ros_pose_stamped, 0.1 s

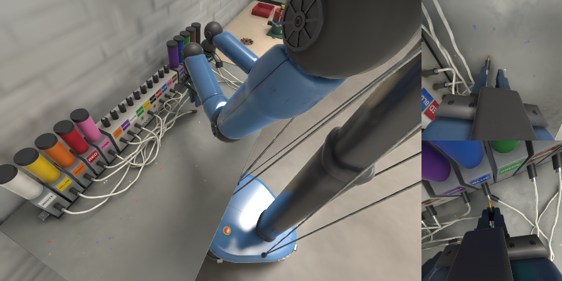R 528 -281 935, 31 -5 -95, -14 -99 0, 14. L 441 -102 920, -2 -5 -100, -93 36 1, 24. Base. Camera 99 460 1507, 25 -55 -80, -88 -47 5
right_pose: {position: {x: 0.5281, y: -0.2807, z: 0.9353}, orientation: {x: 0.985, y: -0.068, z: 0.159, w: 0.012}}
right_gripper: {position: 0.0142}
left_pose: {position: {x: 0.4407, y: -0.1015, z: 0.9204}, orientation: {x: 0.565, y: -0.825, z: 0.012, w: 0.023}}
left_gripper: {position: 0.0242}
base: {forward: 0.0000, left: 0.0000, turn_left: 0.000}

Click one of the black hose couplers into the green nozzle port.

right_pose: {position: {x: 0.5279, y: -0.2814, z: 0.9353}, orientation: {x: 0.985, y: -0.069, z: 0.158, w: 0.013}}
right_gripper: {position: 0.0002}
left_pose: {position: {x: 0.4426, y: -0.1011, z: 0.9161}, orientation: {x: 0.565, y: -0.825, z: 0.006, w: 0.012}}
